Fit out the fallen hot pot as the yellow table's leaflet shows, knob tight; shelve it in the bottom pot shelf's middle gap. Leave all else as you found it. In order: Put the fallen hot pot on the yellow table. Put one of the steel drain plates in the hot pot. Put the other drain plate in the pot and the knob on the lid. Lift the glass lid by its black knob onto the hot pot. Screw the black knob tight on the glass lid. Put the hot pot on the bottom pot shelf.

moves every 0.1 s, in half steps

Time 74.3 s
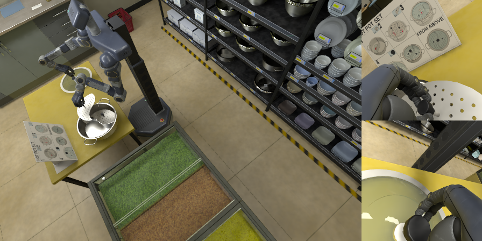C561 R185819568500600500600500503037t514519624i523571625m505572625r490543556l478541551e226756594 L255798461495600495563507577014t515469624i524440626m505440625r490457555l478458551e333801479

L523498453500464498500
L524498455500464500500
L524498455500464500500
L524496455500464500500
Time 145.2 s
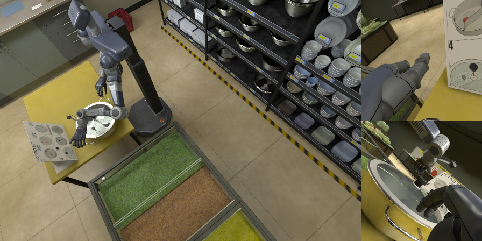C561 R287814495487582444491442419054t515512625i524581625m506581626r490540566l479539559e281778621 L263814386474594479510524597000t564405580i523419605m505415611r487420607l468429593e357763414

R502504500t500507500i500492500m500492500 L502510500
R503510497t500511500i500488500m500488500 L505532497
R503514495t500511500i500488500m500488500 L505550497
R500516494t500504500i500494500m500494500 L503560497e497522513
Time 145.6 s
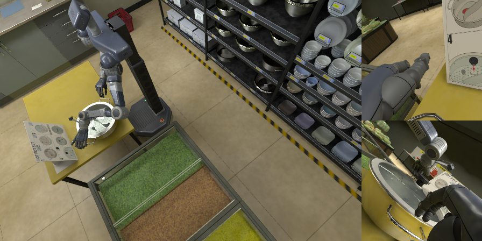C561 R287816494487582444491442419034t515522625i524570626m506571626r490540566l479539559e282779620 L264821386474594480510524597000t564405580i523419605m505416611r487421606l469431591e357766416

R500516494t500504500i500497500m500497500 L502562501e493520512
R500518492500502500500t500503499i499498499m500498499 L502556508e493522514
R500520490t501511497i499494498m500494498r500500498l500500498 L504538516e497520511
R499518488500500500500t500502500i500499500m500499500r499500500l500500501 L506516523e502512508
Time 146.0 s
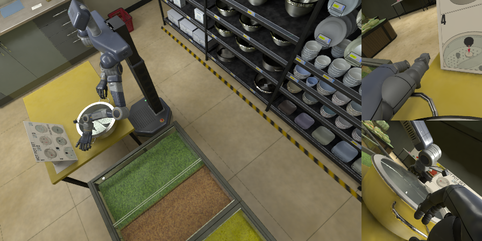C561 R287820492486582444490443419024t515527624i523566625m506566625r490540566l479539559e284782618 L264833387474594480510524597000t564405580i523419605m505416611r487421606l469431591e356771418

R498518490i500501501m500501501r500500501l500500501 L505498521
R498518490r500500501l500500501
R498516492
hold
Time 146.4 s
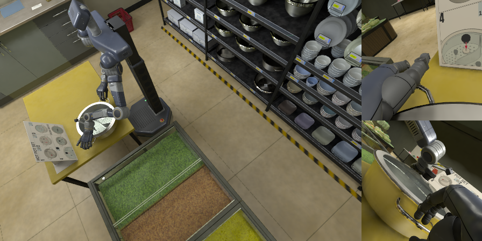C561 R286824489487582444490443419025t515527625i523567626m506567626r490540566l479539560e285784615 L265833390474594479509524597000t564405580i523419605m505416611r487421606l469431591e357772419

hold
hold
R502500501
Rt500505500i500496500m500496500 Li499509496m500510495r500510495l501507496
Rt500507500i500494500m500494500 Li499524480m500527478r501525478l502519482
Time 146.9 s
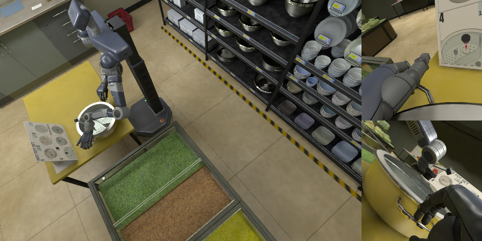C561 R286825489486582444490443419024t515527625i523566626m506566626r490540566l479539560e285784615 L265833390474594479510524597000t564405580i523421604m505418610r487424605l469433590e357772419

Ri500494500 Li500505496m500506496r500505496l500504497
Rt500506500i500494500m500494500 Lt499499500i500503498m501504497r499503498l500502498
Rt500505500i500494500m500494500 L501498504t497498499i500503497m501503497r499503497l500502498
Rt500505500i500494500m500494500 Lt495497499i500505496m501505496r500504497l500503498
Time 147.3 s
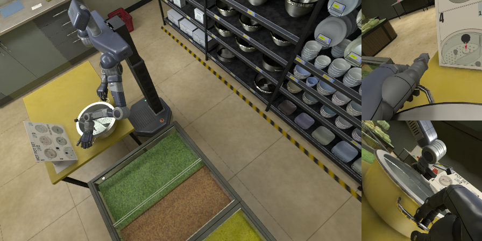C561 R286825489487582444490443419006t515536625i524557626m506557626r490540566l479539560e285784615 L265833390474594480510524597000t562403579i522437593m505435598r488440593l470445581e357772419

Rt500506500i500494500m500494500 Lt495498499i500505496m500505495r500504496l500503497
Rt500506500i500494500m500494500 Lt495498499i500504496m500504496r500503496l500502498
Rt500505499i500496499m500497499 Lt495498499i500503497m500503497r500503497l500502498
Rt502517493i498490496m499492495r500500498l500500498 Lt496498499r500501499
